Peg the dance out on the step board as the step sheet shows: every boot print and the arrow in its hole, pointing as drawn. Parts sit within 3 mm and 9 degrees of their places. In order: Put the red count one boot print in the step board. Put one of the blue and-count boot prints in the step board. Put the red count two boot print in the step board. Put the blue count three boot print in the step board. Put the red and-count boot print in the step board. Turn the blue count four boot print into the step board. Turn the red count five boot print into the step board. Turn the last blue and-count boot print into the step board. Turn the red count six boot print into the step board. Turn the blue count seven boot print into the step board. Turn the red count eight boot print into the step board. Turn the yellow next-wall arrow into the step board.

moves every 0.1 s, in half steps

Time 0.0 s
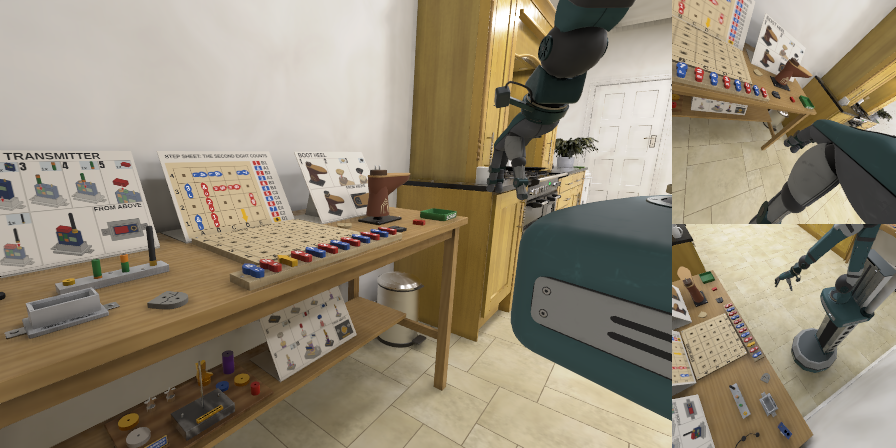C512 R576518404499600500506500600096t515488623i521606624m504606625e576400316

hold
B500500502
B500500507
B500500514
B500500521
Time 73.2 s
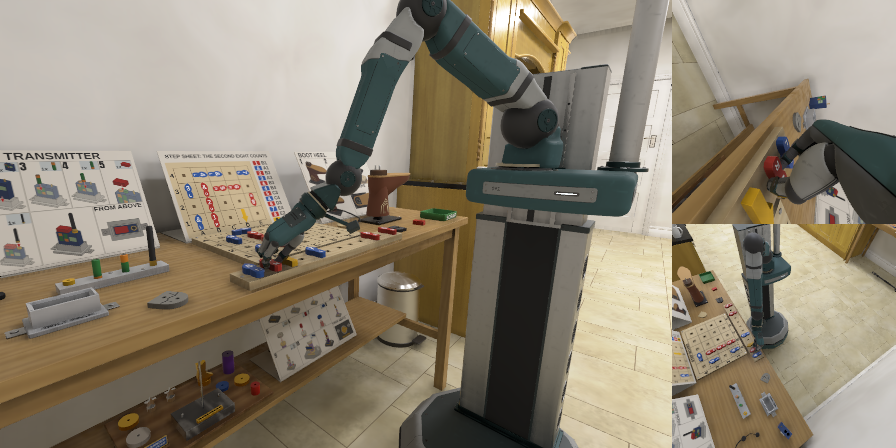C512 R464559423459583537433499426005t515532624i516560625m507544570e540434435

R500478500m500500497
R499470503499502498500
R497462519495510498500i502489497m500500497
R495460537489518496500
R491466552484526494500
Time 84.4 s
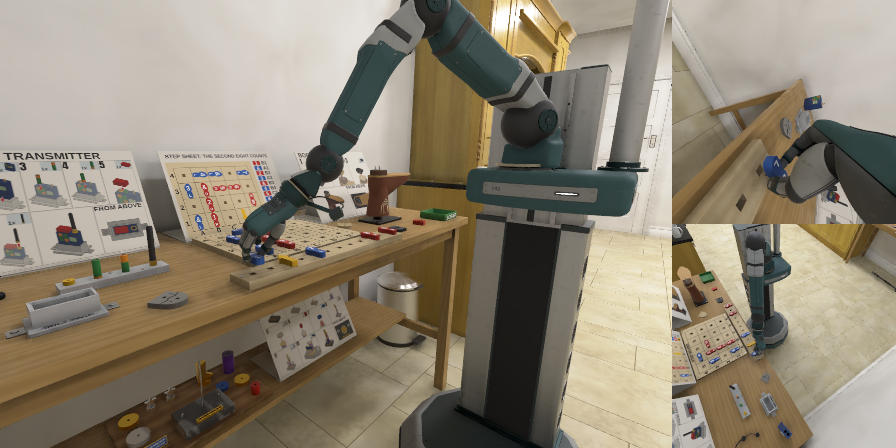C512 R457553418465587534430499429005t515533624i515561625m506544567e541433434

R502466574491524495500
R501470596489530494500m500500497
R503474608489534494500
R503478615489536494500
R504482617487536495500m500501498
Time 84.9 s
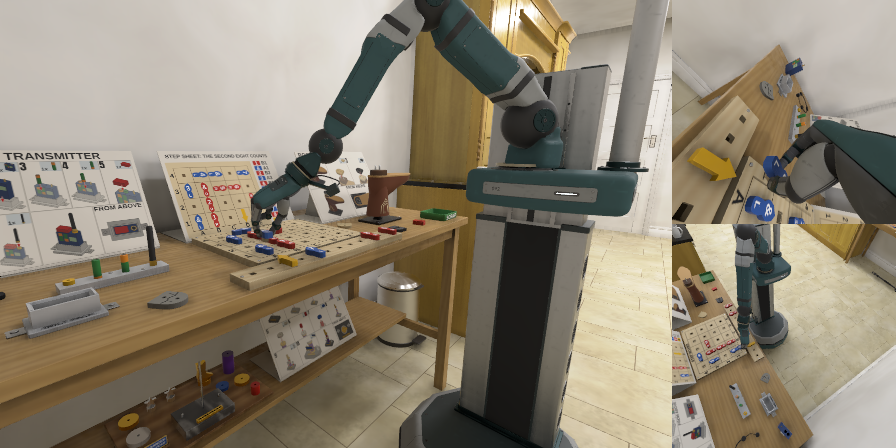C512 R458546443478592532412496452005t515533624i515561625m506544564e545427445

R504484617487536495500
R502486617487536495500
R503486619487536495500
R505488618488536497500
R505490618488536497500
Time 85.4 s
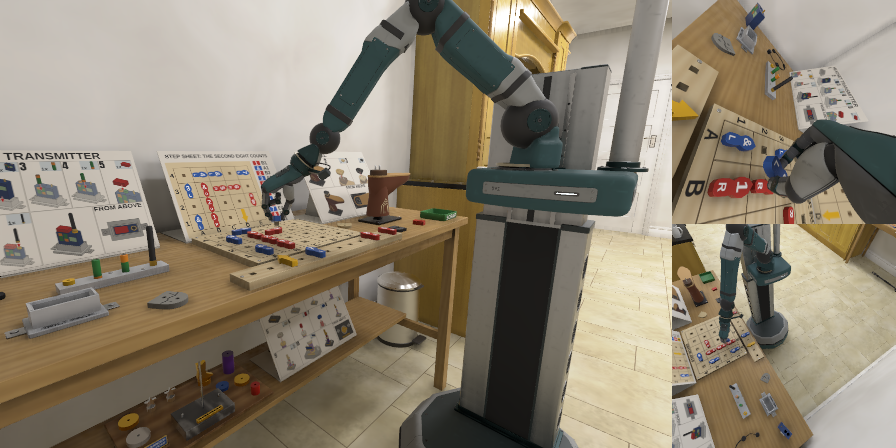C512 R460543472492596525401496484005t515533624i515561625m506545562e548424457

R505492618488538499500
R505494618487538499500
R508494619487536499500
R508496619488536499500
R508498619489536500500
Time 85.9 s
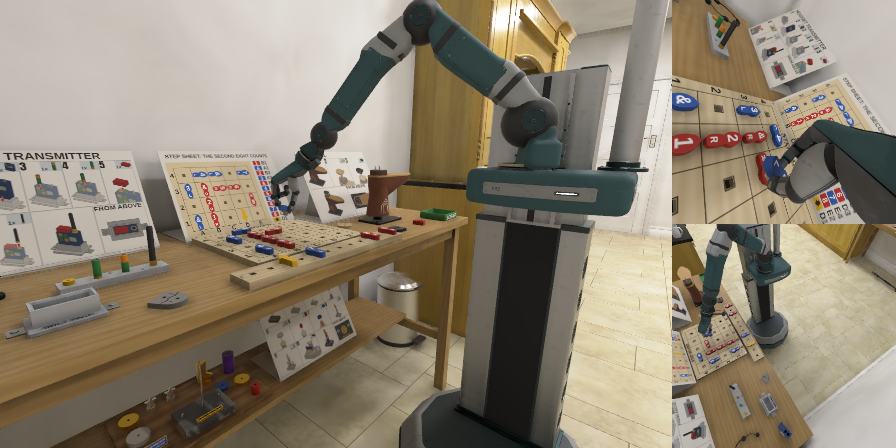C512 R461541502499599515402497518005t515533624i515561625m506545562e549426470

R508502619487536501500
R507504618487536501500
R507510613489532500500
R507518593492526501500
R507524569495520502500
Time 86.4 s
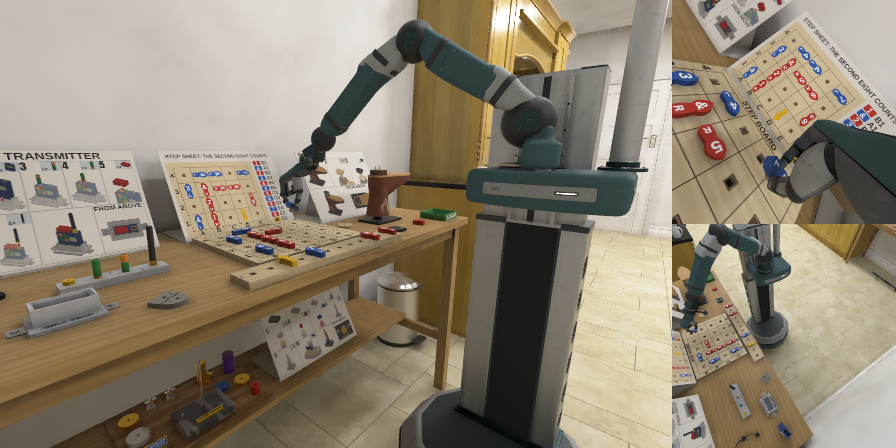C512 R463544528501600504410499545005t515533624i515561625m506545562e548433482

R506518537
R503506516500504500500
R502500504
hold
B501500500
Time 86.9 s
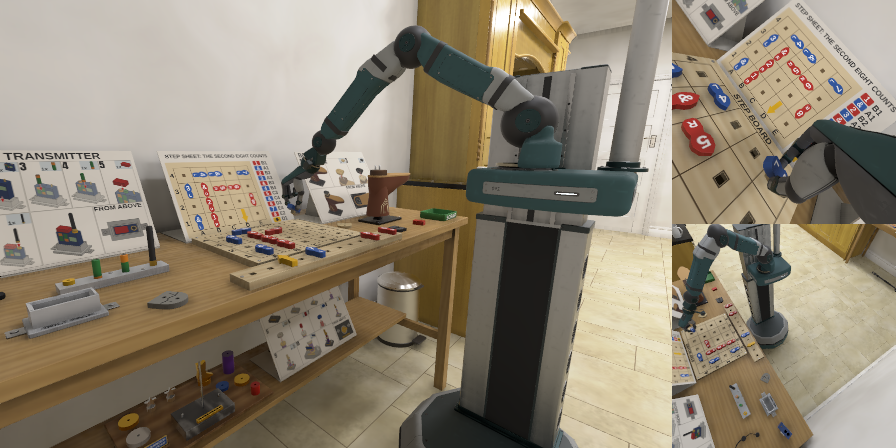C512 R463546531501600503412500547005t515533624i515561625m506545562e547436485

B507500500
B517500500
B530500500
B542500500
B551500499
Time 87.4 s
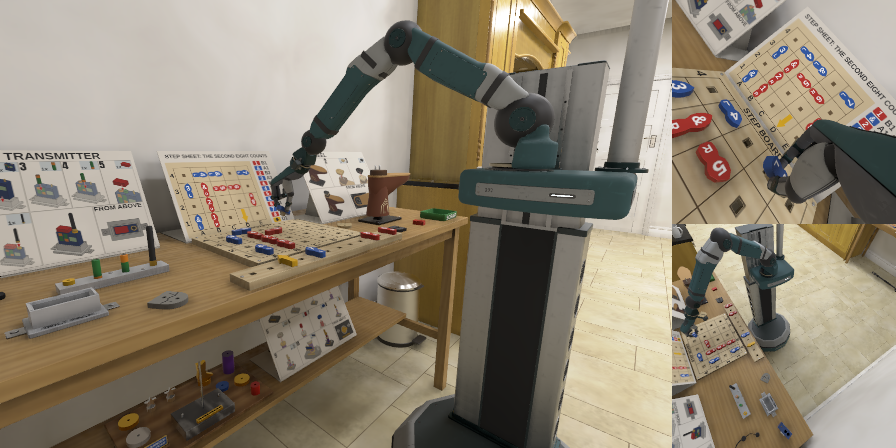C512 R454546521501600503412499547005t515533624i515561625m506545562e540436477

B559500499
B564500499
B567500500
B566500500
B564500500
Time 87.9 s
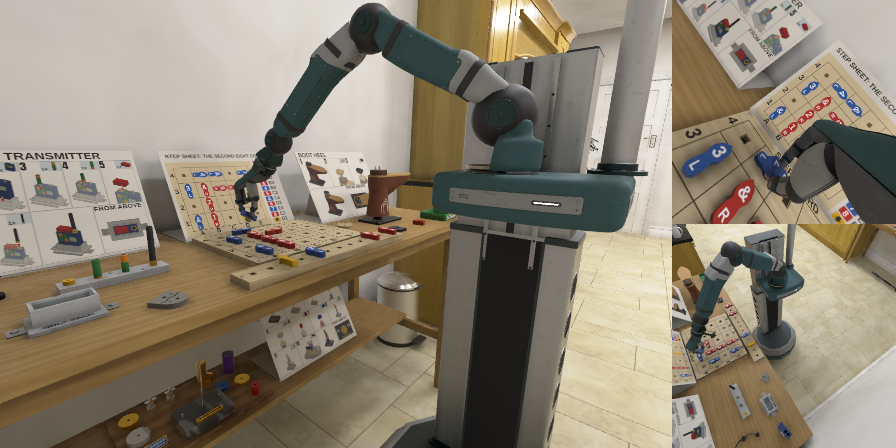C512 R434546499501600503412500547005t515533624i515561625m506545562e518436453

B559500499
B551500499
B541500500
B529500500
B516500500
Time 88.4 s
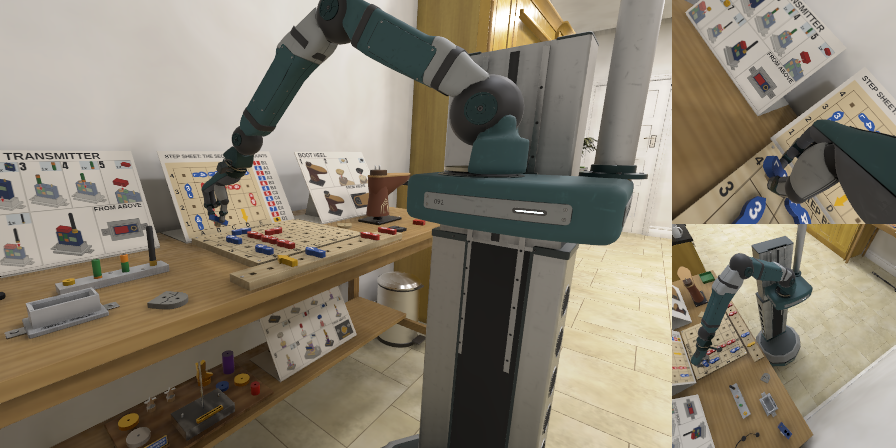C512 R416546480501600503412500548005t515533624i515561625m506545562e501436435

B506500496
B500500484
B499500465
R501500502 B500500448
B500500439
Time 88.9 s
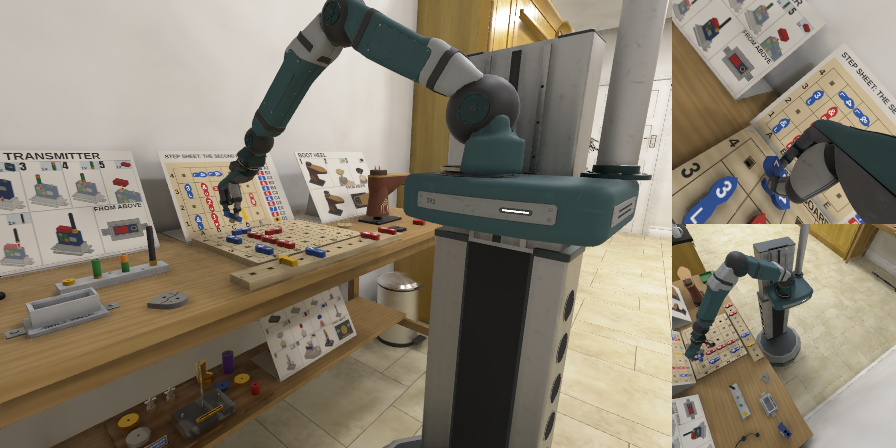C512 R425546497502600503418500557005t515533624i515561625m506545562e503436440

B500500437
B500500443
B500500456
B500500475
hold
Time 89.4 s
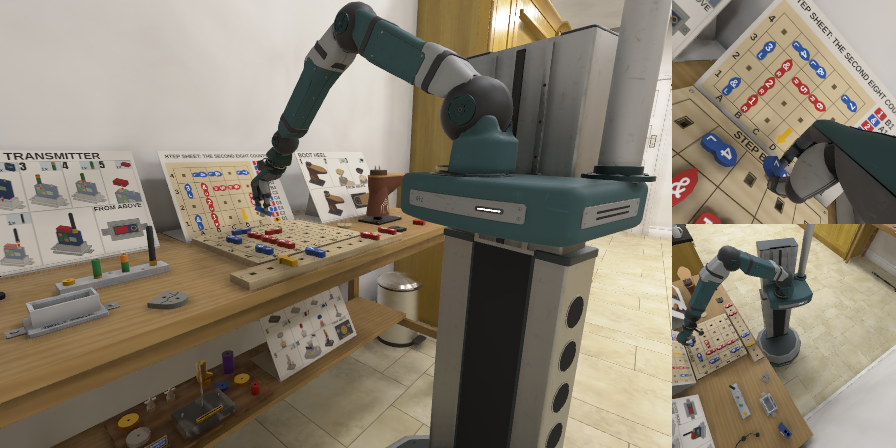C512 R441546519502600503428500569005t515533624i515561625m506545562e509436451

R499498498
hold
hold
R500500500
hold
hold
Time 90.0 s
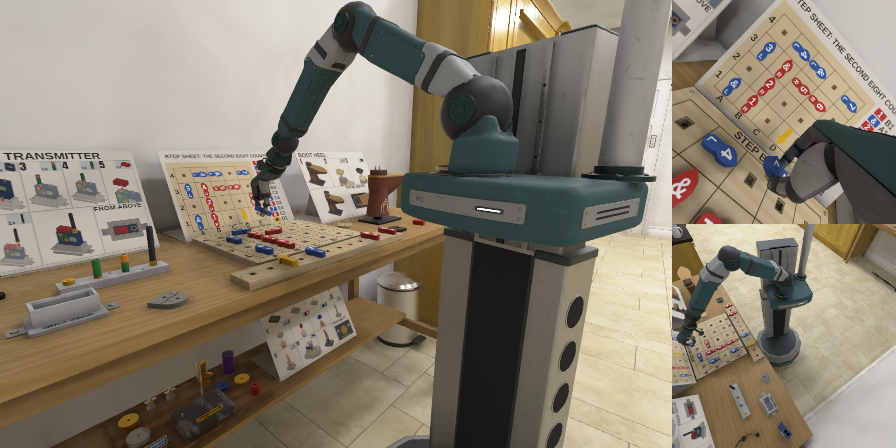C512 R440546518502600503428500569005t515533624i515561625m506545562e509436451

hold
R498520496501502502500
R498540495502504505500
R498542496
R499530498
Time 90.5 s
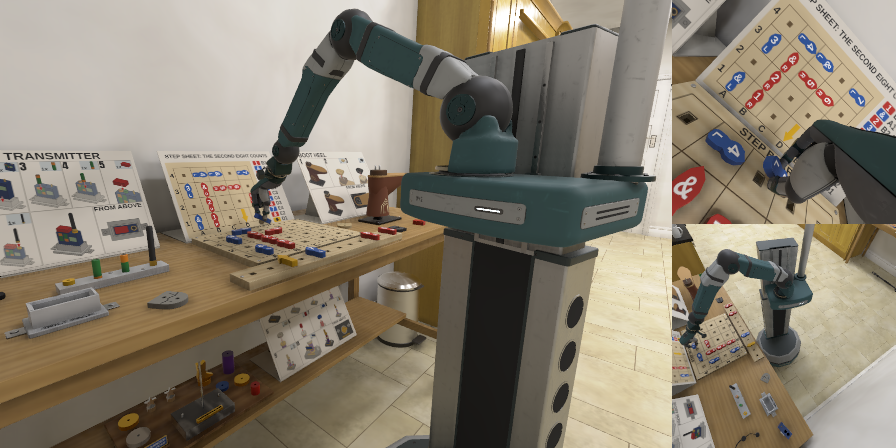C512 R440553517499600503429497570005t515533624i515561625m506545562e507439452

R501520497500500500500
R499514498
R497510499
R497510497
R498508495
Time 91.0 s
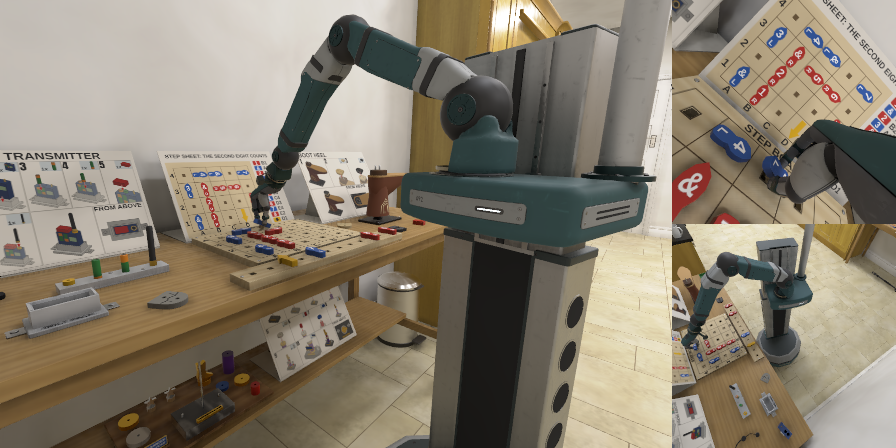C512 R439556517499600503429497570005t515533624i515561625m506545562e506441453

R496508495
R496508495498500501500
R496508495
R496508495
R497510497
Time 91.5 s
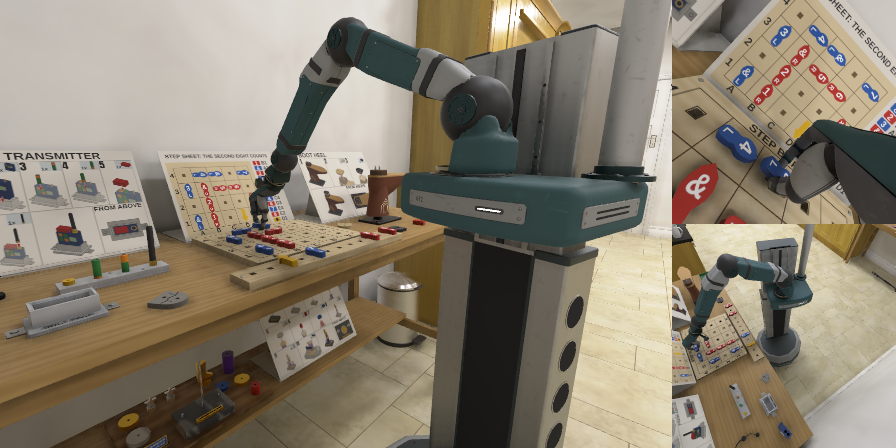C512 R438558516499600503429498570005t515533624i515561625m506545562e505443453

R497510497
R497508497
R499506498
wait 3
Rt501505499i501496499
R500498500t499500500i500499500
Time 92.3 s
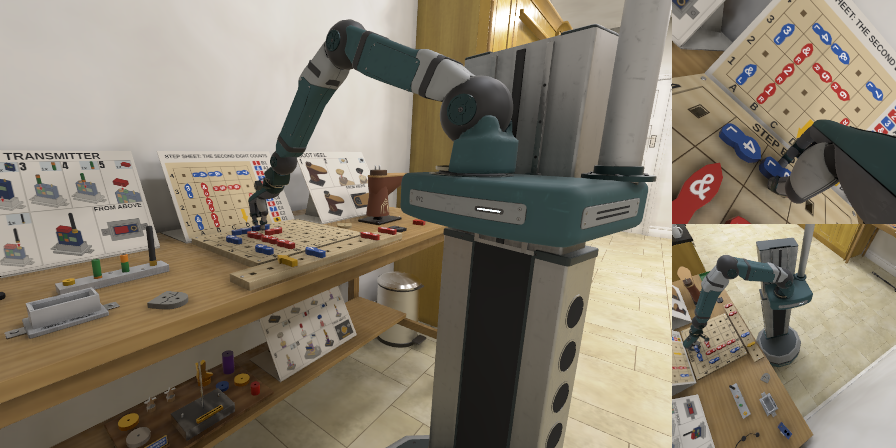C512 R438560515499600502429497570005t515533624i515561625m506545562e505444454

R500494500t500498500i500502500
R500488500t500496500i500504500
R500476500
R502468499t500498500i500501500m500500501
R514466498500492491500t501493500i500505500m500499505
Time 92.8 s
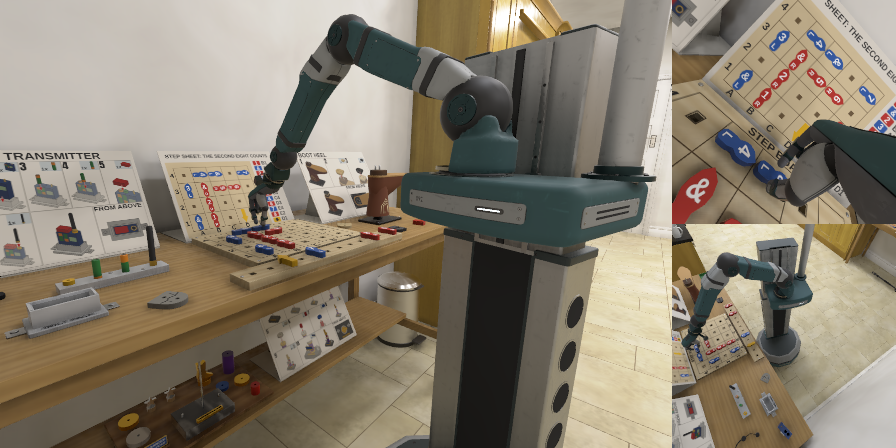C512 R438555515499600503429497570011t514529624i516565625m506545563e506441453

R530472498500482480500i500505500m500499506
R540478497498476472500i500505500m500500506
R545486497498474470500t500498500m500500506
R545488497497474473500m500500505
R545492497497474473500m500500502
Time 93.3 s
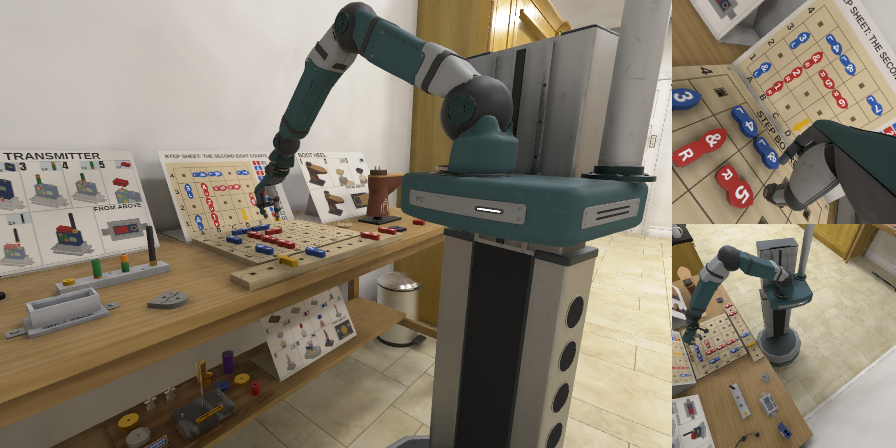C512 R449550515520598504417515555020t515522624i516571625m506543572e510436452

R545494497495472474500m500500502
R546494499495472474500
R548496498493472475500
R548496498491470475500
R547496497489470476500
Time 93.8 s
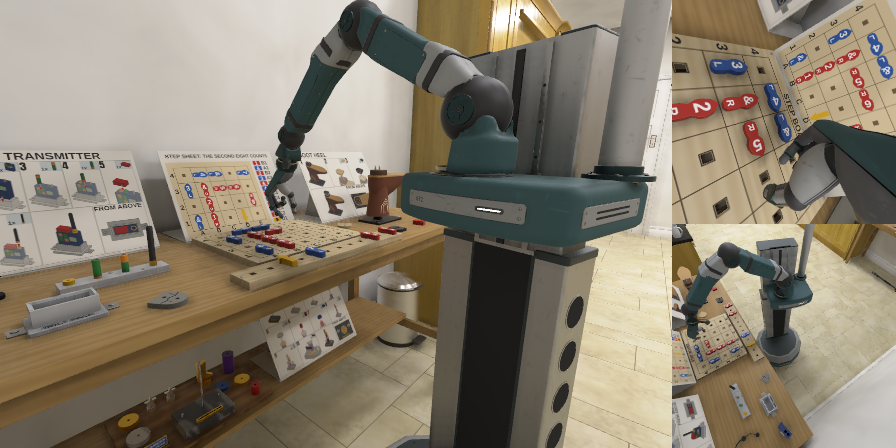C512 R461548514540591507412536531020t515522624i516571625m506543574e512434453

R549498496490470478500
R549498498489470481500
R549498498487470482500
R549500498485470481500
R549500498486470482500
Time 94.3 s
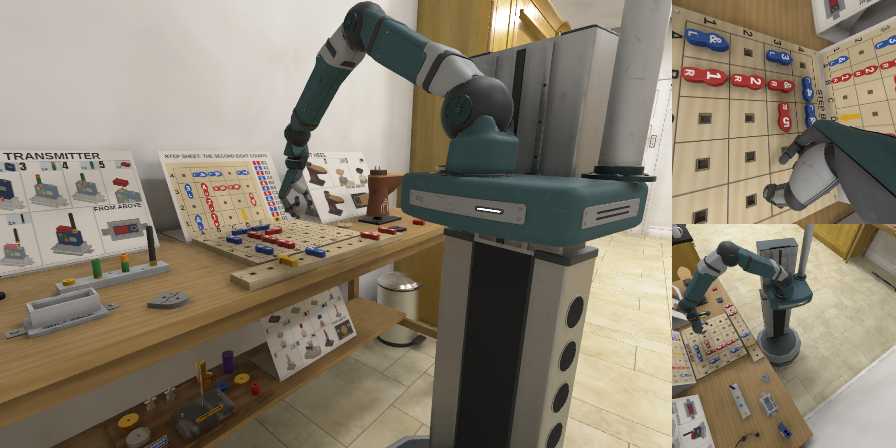C512 R475548513554584511416554502020t515522624i516571625m506543574e515435455

R551498497484470483500
R551498497483468486500
R551500497481468487500
R551500497479470488500
R551500497480470489500
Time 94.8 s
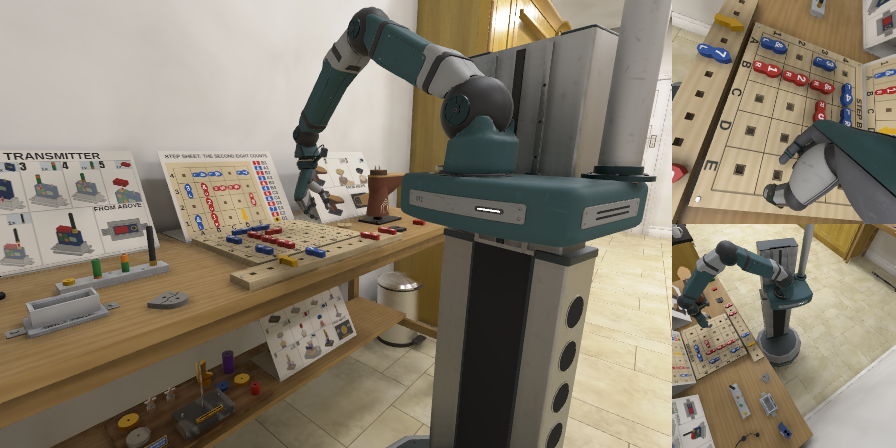C512 R488547512560578515427562470020t515522624i516571625m506543574e517436458

R551500497479470492500
R553500496477472493500
R553502496475472494500
R554502498474472496500
R553500496475472498500
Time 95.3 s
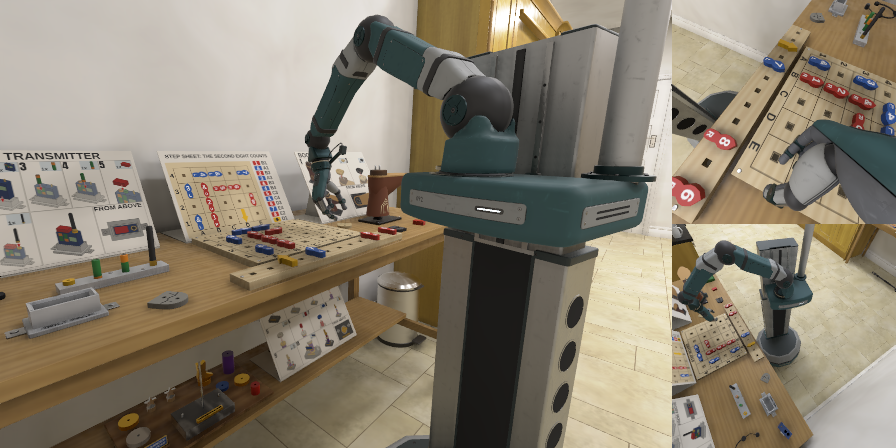C512 R503547512561578515443556440020t515522624i516571625m506543574e521439463

R553500496473474499500
R553502496472474502500
R554504498471474504500
R554504498469476505500
R554504498470478507500
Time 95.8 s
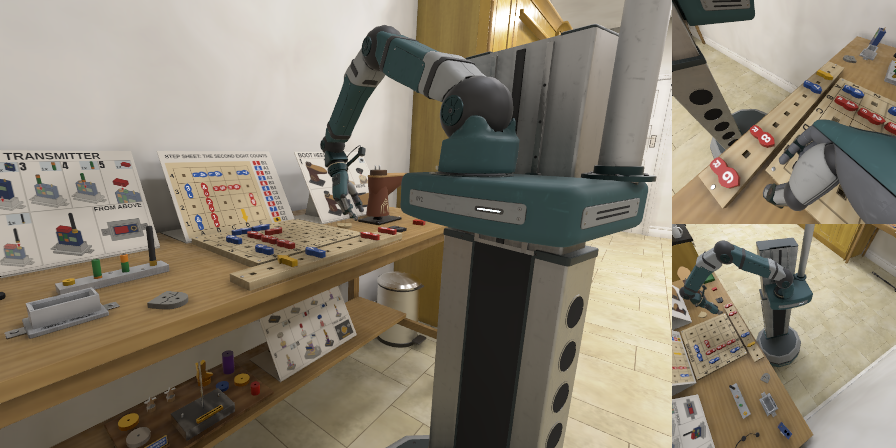C512 R517548511555583509459536416020t515522624i516571625m506543574e527442468

R554504498471480509500
R554506498470480511500
R552510499471482513500
R550518499471484513500
R544520500475488513500
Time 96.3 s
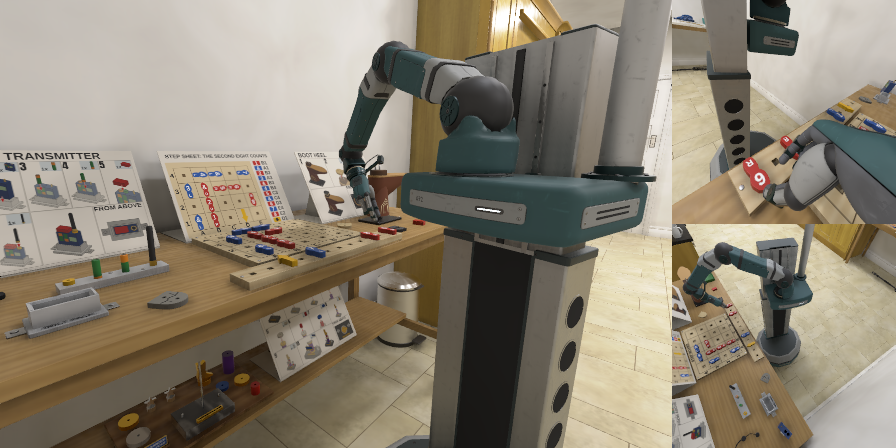C512 R532551510545589495473508404020t515522624i516571625m506543574e534449475

R526514499484492509500
R507506497
hold
hold
hold
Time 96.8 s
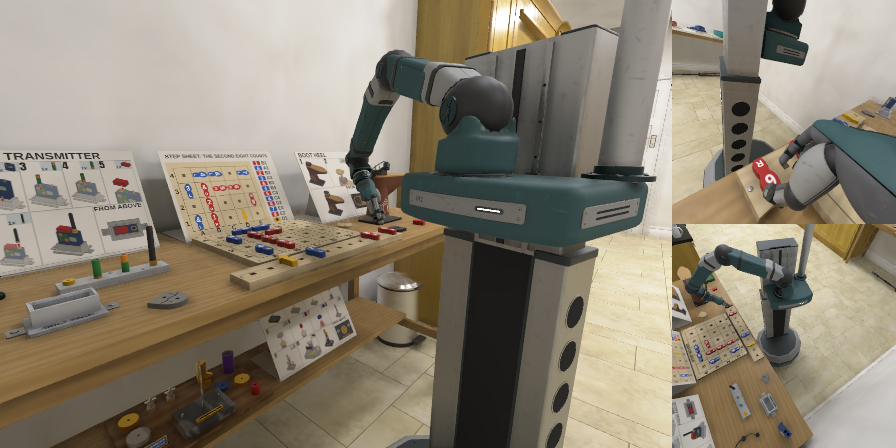C512 R535553510542590490476500403020t515522624i516571625m506543574e536452477

hold
R506514499500502500500
R514530498500504500500
R512534497
R504526498t500506500i500496500
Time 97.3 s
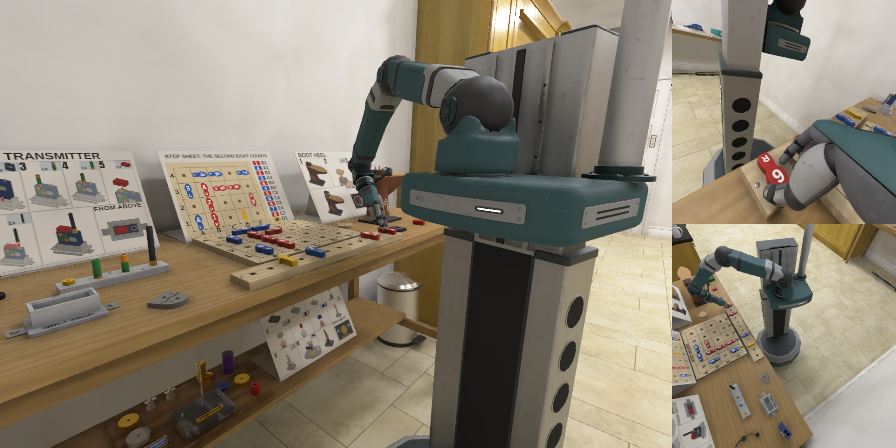C512 R537558510542590489474500403020t515522624i516571625m506543574e537455478

R500514500
R500506500i500496500
Rt500505500i500496500
Rt500502499i500498499
Rt500506498i500494498m500500498
Rt501510497i501491497m500500497
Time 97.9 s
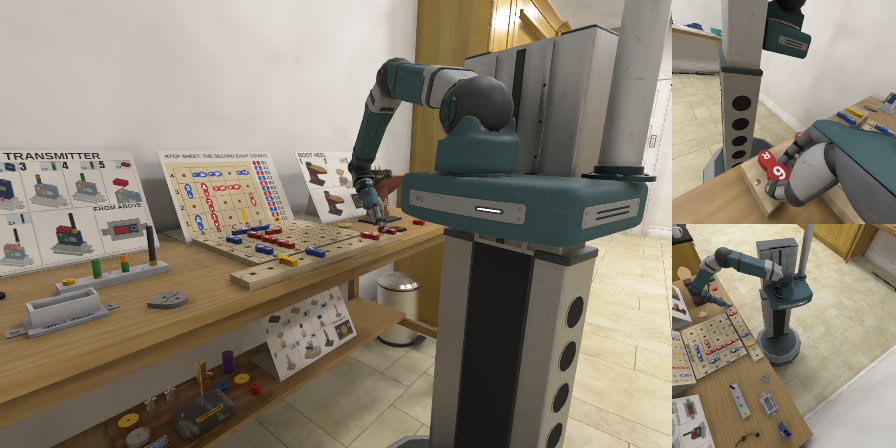C512 R537559510542590489474500403013t515528624i515567625m507543573e537456478

Ri501491498m500500497
R500496500m500500497
R500490500m500500497
R500478500m500500497
R497468499502500499500m500500497
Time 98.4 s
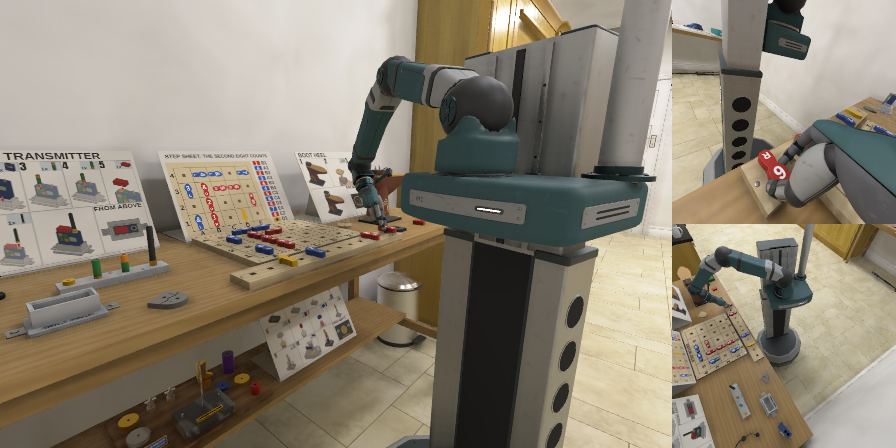C512 R537557510542590489474500403012t515529624i515567625m507544568e537455478

R479462498508502494500
R458462495516506491500m500500497
R438466493524508485500
R426472492528512485500
R420476492531514486500t500509498m500501498
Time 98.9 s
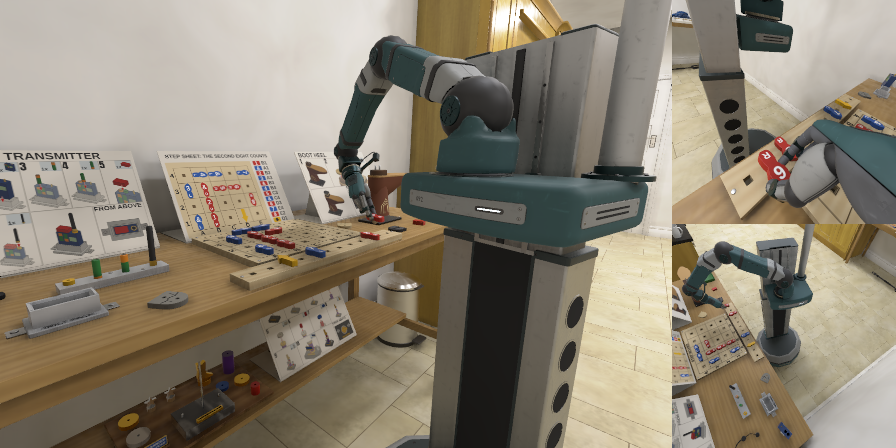C512 R525548509550587501470519407012t515529624i515567625m507544565e530445471

R420480492532516488500
R422484493531520491500
R423486495531520495500
R424486497531522497500
R422486498530524499500
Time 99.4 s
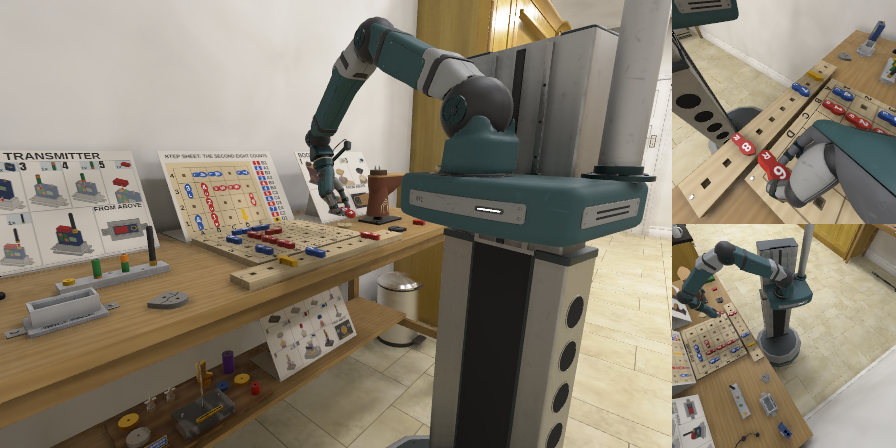C512 R503544507558580515457546422012t515529624i515567625m507545563e520439462

R424490497529524500500
R424490497528526503500
R425490499527526506500
R427490498526528508500
R427492498524528509500
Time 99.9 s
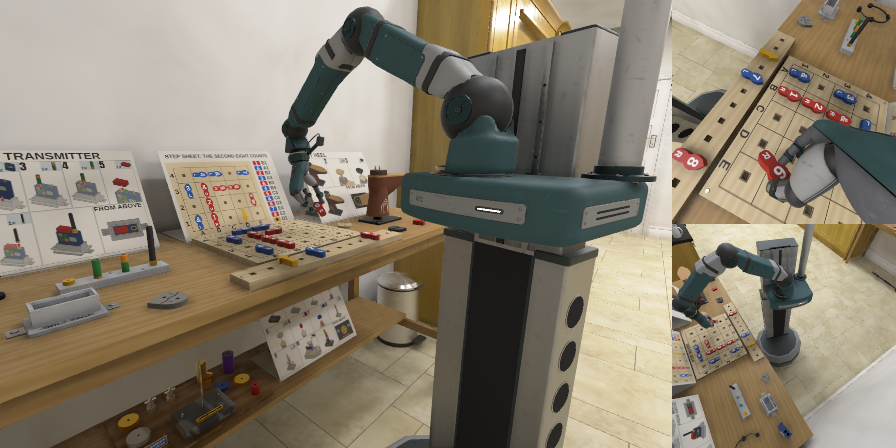C512 R483541506561577520440561448012t515529624i515567625m507545563e513436456

R427494498522528510500
R426494496521530512500
R428496495520530515500
R429496497518530516500
R429496497516530517500
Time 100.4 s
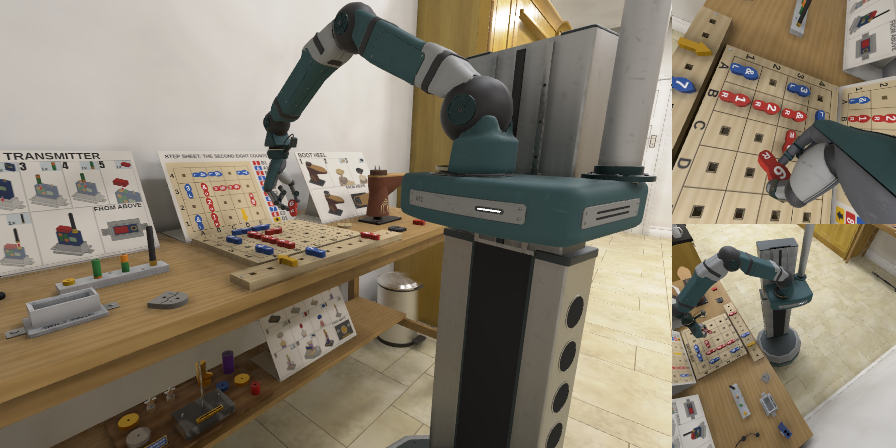C512 R463540505557580518423560478012t515529624i515567625m507545563e508436451

R429498497514530518500
R430500496513530518500
R430504496512530521500
R432506495510530522500
R439514497507526521500
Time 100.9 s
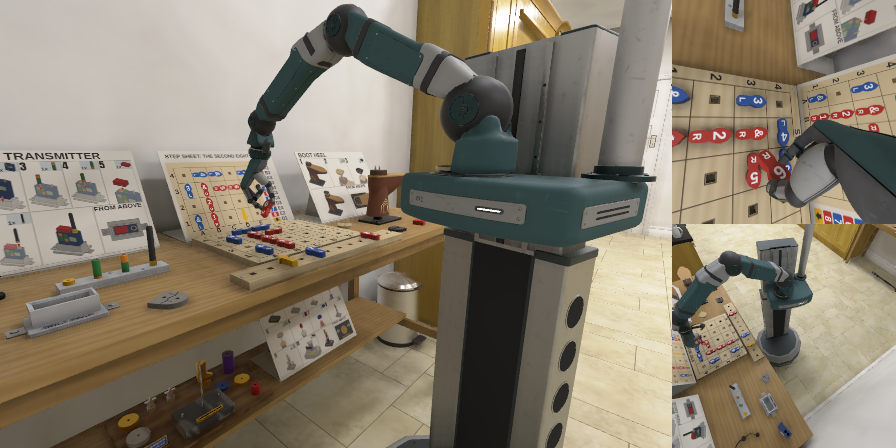C512 R444540505547588512412546507012t515529624i515567625m507545563e504438448

R450522496506522517500
R471518498503514512500
R488506499
hold
hold
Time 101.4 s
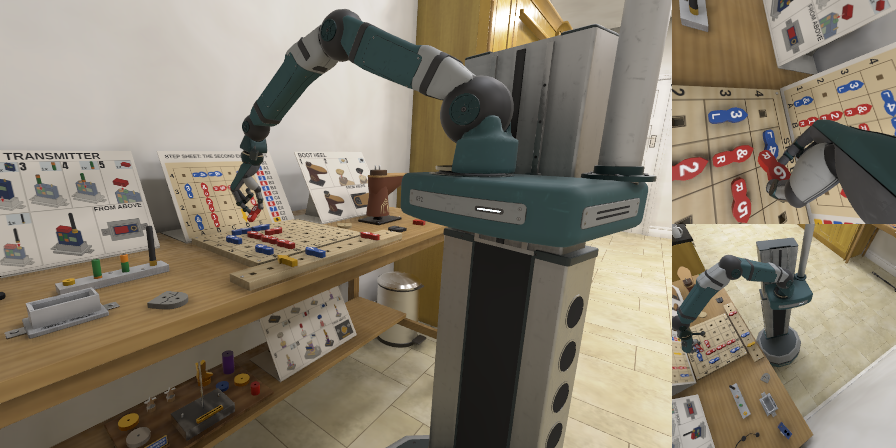C512 R437543504540591510409538518012t515529624i515567625m507545563e502441448

B500500501
B500500510
B500500527
R498500496 B500500546
R498500496500498500500 B500500559
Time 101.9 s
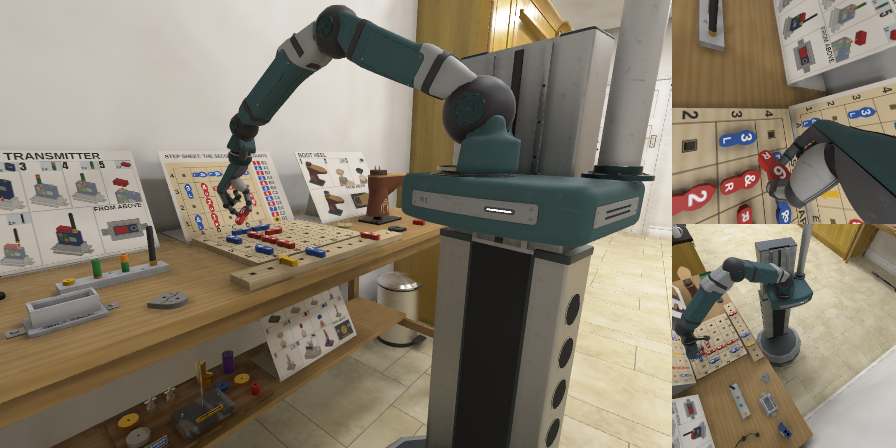C512 R429544491539591513408538510012t515529624i515567625m507545563e499441443

B500500564
R500500500 B500500561
B500500549
B500500533
R501500502 B499500514
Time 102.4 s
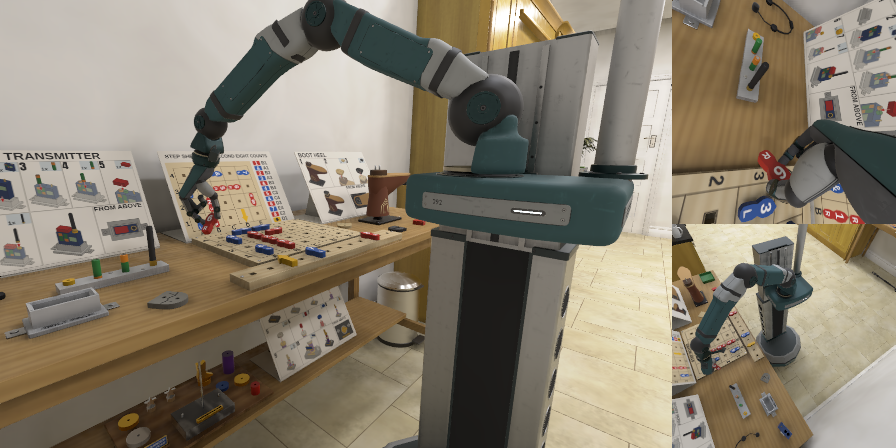C512 R417544465536591520408538493012t515529624i515567625m507545563e494441429

R502500504 B495500502
B486500498
B476500499
B467500500
B458500500
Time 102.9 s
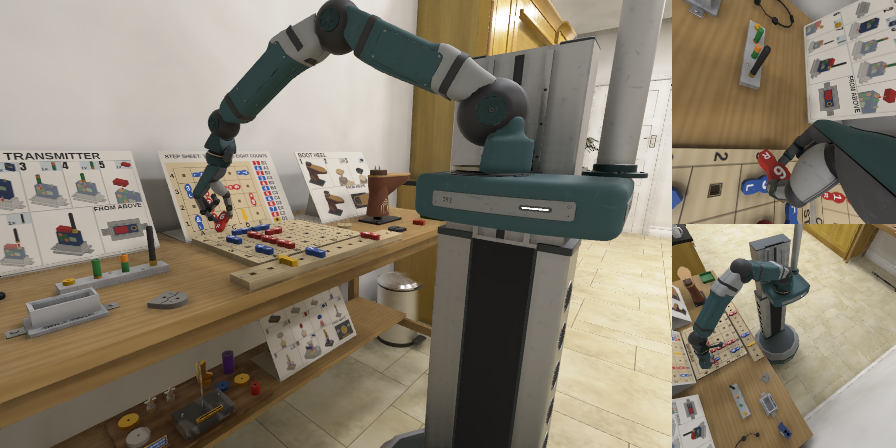C512 R424544474537591520408539493012t515529624i515567625m507545563e500441435

B450500500
B444500500
B438500500
Rt502508498i501491498 B433500500
B430500500
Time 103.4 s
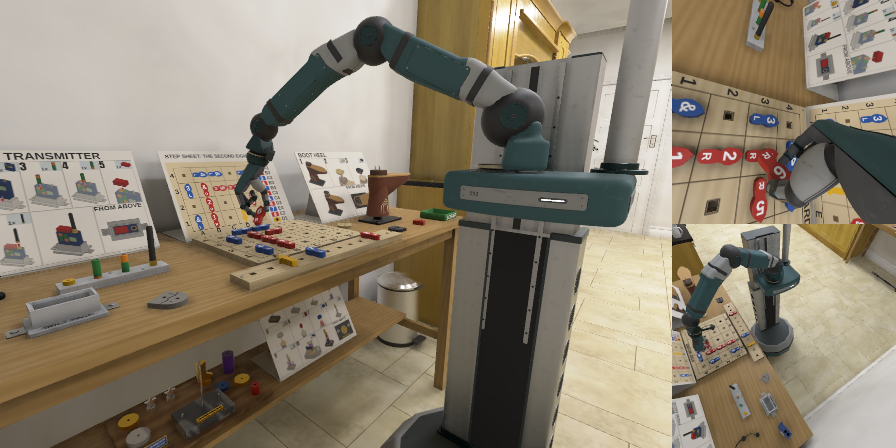C512 R446544497537591520408539493012t515529624i515567625m507545563e520441457

B428500500
B427500500
B428500500
B430500500
B435500501
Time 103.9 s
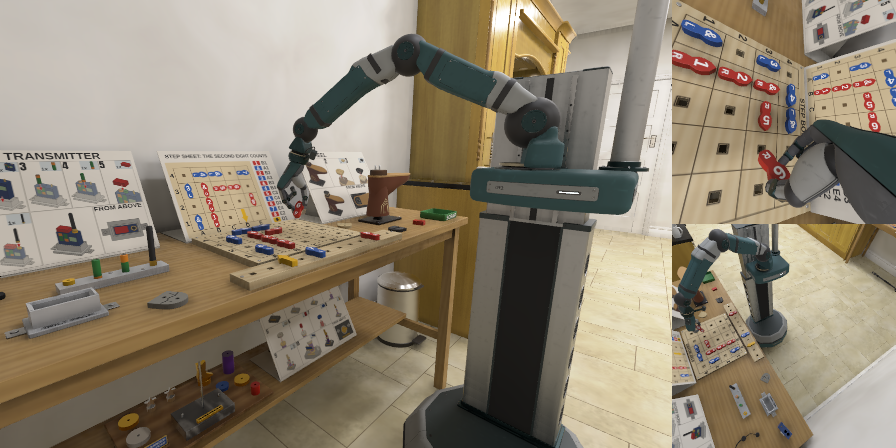C512 R471544525536591520408538493012t516528624i515567625m507545563e545441485

B439500501
B445500500
B451500500
B460500500
R499500498 B469500500
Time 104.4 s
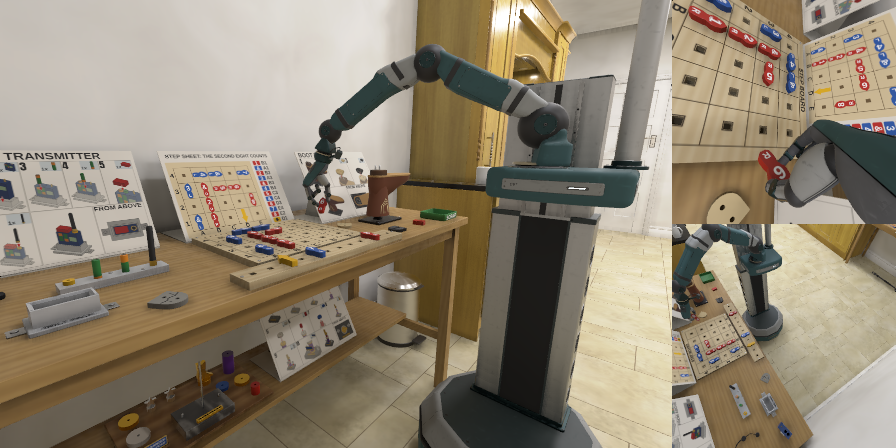C512 R488544543536591520408538493012t516528624i515567625m507545563e564441505

B478500500
Rt500509498 B487500500
hold
hold
hold
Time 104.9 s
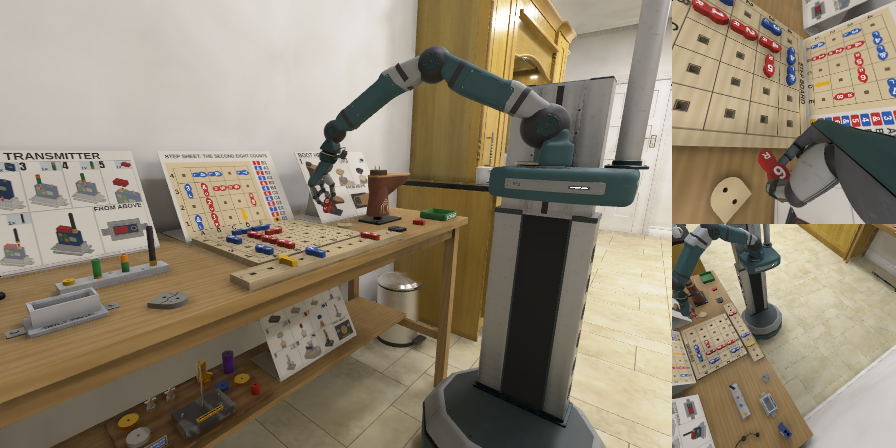C512 R491544546536591521408539493012t515529624i515567625m507545563e568441509

hold
hold
hold
R486492482499506507500
R468484464498514514500
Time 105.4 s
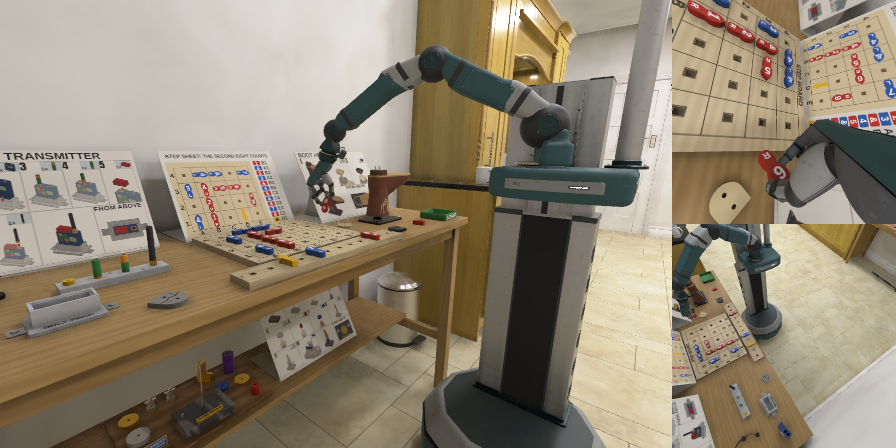C512 R489543544534592519407536496012t515529624i515567625m507545563e568440509

R454488446496520521500
R445500437496524526500
R441508432493524527500
R442514430491524528500
R443518431489524529500
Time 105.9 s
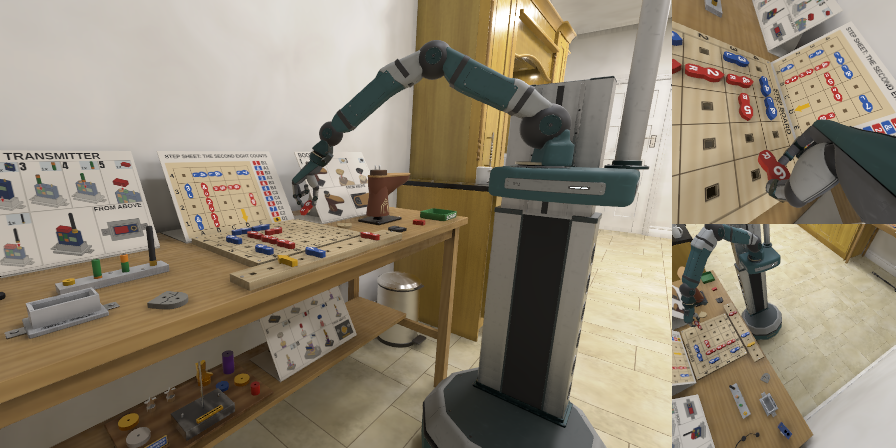C512 R474544528515599508402514515012t515529624i515567625m507545563e566439501

R444522435486522528500
R453528444488518523500
R465532456490514518500
R481522473494508511500
hold
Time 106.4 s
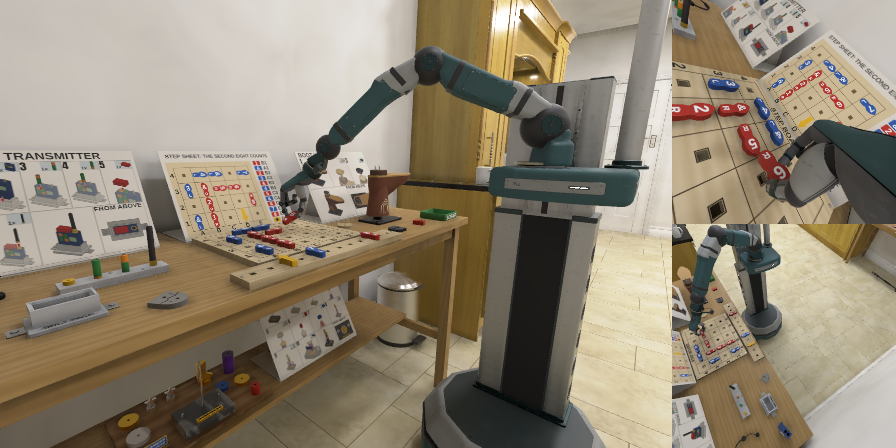C512 R465550517500600498403500526012t515529624i515567625m507545563e562444497

hold
hold
R497514499499500503500
R497526499499502503500t500508498
R500528500
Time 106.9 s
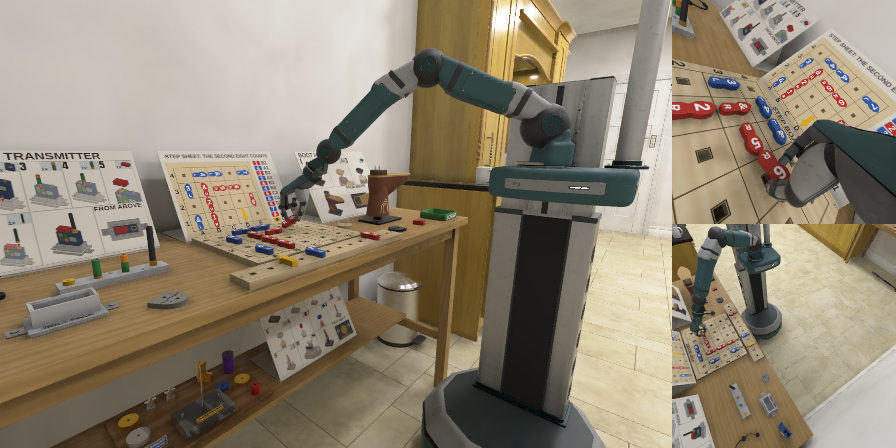C512 R464553516499600498404499527012t515529624i515567625m507545563e561446497

R502520499
R501514502
R502510504
R503510507
R503510507
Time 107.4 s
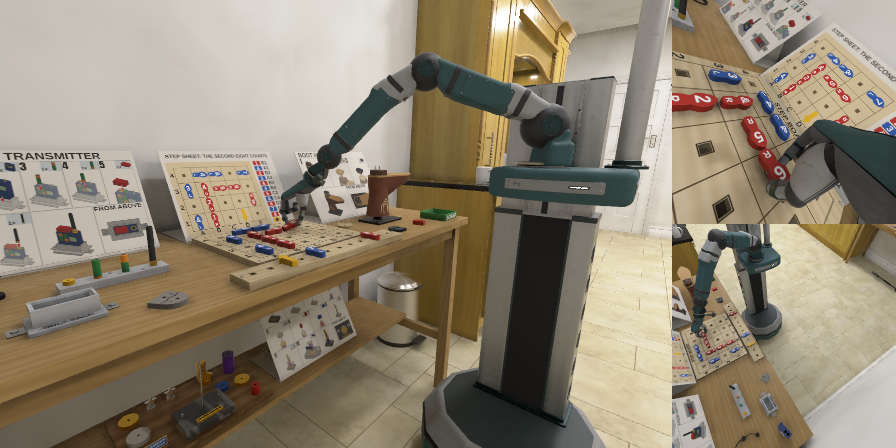C512 R465557517499600498404499527012t515529624i515567625m507545563e560448497

R501510506502500499500
R501510506
R502510505
R502508505
R502506504
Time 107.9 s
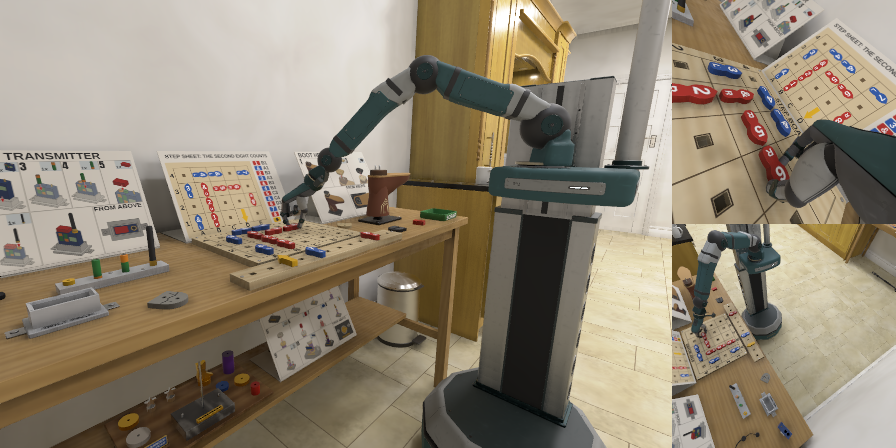C512 R465559519499600499404499527012t515528624i515567625m507545563e559450498

hold
hold
hold
R500498500t500504499i501495499
Rt500499500i500499500
R500494500t500498500i500502500
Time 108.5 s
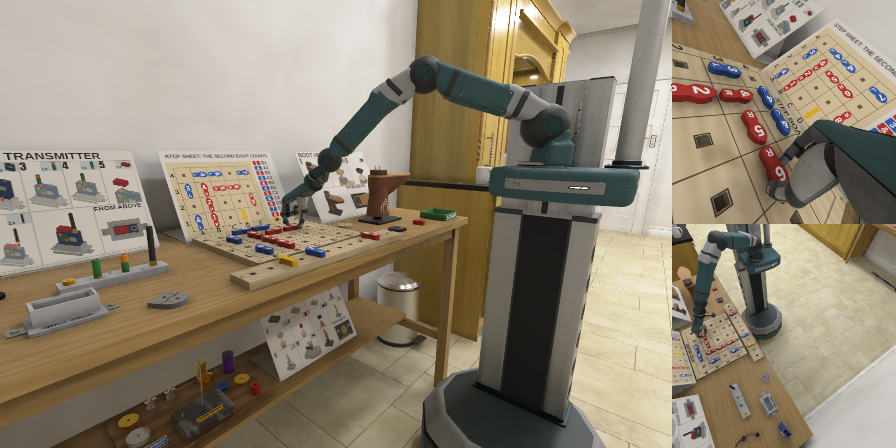C512 R465559519499600499404499527014t515527624i515567625m507545563e559450498

R500488500t500496500i500504500
R500476500i500504500
R501466497501498502500t501500500i500500501m499499511
R507464481504492500500t501506500i500496500
R511468462509484500500t501503500i500496500m500500509
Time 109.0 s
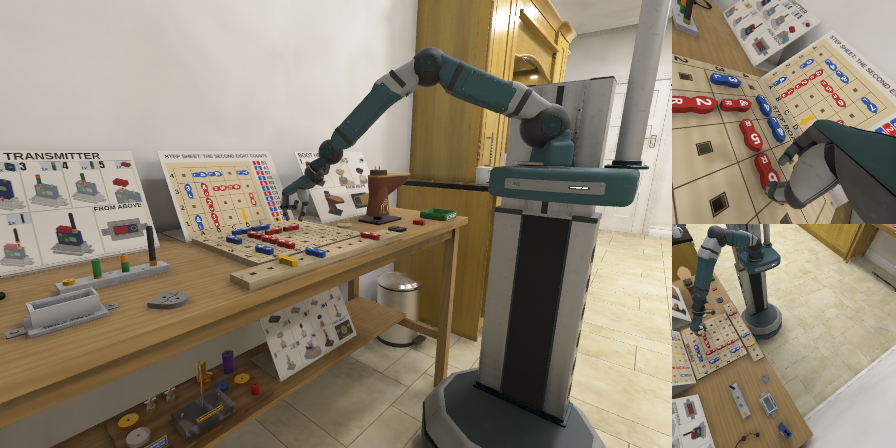C512 R466552516498600501403498523013t515527624i515568626m506543573e562445497

R518474442512476501500t500503500i500496499
R521480429513470501500t500506499i500493499m500500499
R524486421516468502500t500499500i500499500m500500501
R524490421516468502500
R524494421516468502500m500500501
